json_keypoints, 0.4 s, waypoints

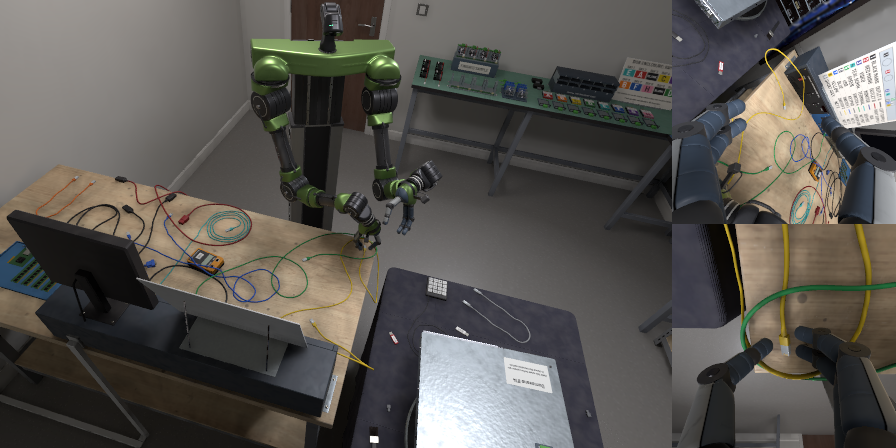R 475 123 894, 0 0 -100, -35 -94 1, 24, tips 0 -21 145, 12 20 147, -12 20 147. L 644 137 1189, 61 -47 -63, 11 -74 66, 84, tips 0 51 145, 12 -50 147, -12 -50 147. Base. Camera 1496 -327 2107, -68 21 -70, 21 97 8
{"right": {"points": [475.4, 123.6, 1014.4, 482.6, 143.7, 894.3, 467.4, 102.5, 894.5], "thumb": [0.0, -20.9, 145.4], "index": [11.5, 20.0, 146.7], "middle": [-11.5, 20.0, 146.6]}, "left": {"points": [570.6, 193.8, 1265.0, 650.1, 98.8, 1223.1, 638.5, 176.0, 1154.7], "thumb": [0.0, 51.2, 145.4], "index": [11.5, -49.7, 146.7], "middle": [-11.5, -49.7, 146.7]}, "base": [0.0, 0.0, 0.000]}

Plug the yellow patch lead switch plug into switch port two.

{"right": {"points": [475.2, 122.8, 996.0, 482.4, 142.9, 875.9, 467.2, 101.7, 876.1], "thumb": [0.0, -20.7, 145.4], "index": [11.5, 20.1, 146.6], "middle": [-11.5, 20.1, 146.6]}, "left": {"points": [570.5, 193.5, 1265.0, 650.1, 98.5, 1223.2, 638.6, 176.1, 1154.6], "thumb": [0.0, 51.4, 145.4], "index": [11.5, -50.1, 146.7], "middle": [-11.5, -50.1, 146.7]}}
